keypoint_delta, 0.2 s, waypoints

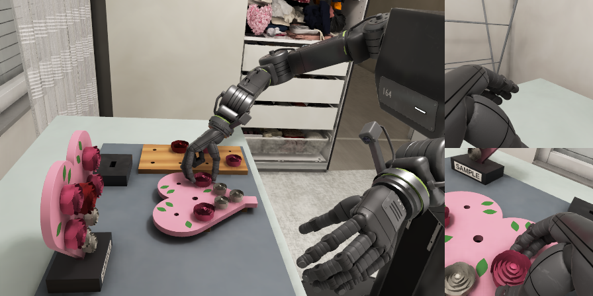R -13 425 699, 11 89 -44, -97 -1 -26, 36, tips 13 15 104, 20 63 105, 4 62 105, -8 36 47, -18 36 42. L 119 269 310, -79 61 2, 23 27 93, 81, tips 13 10 103, 18 -89 104, 3 -90 105, -11 -90 102, -24 -88 86. Base. Camera 480, 3 44 90, 100 -8 0

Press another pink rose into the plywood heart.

R500499501505499499497499497t500498500i500500500m500500500r500500500l501499501 L500501499500499501500499501 B500500500
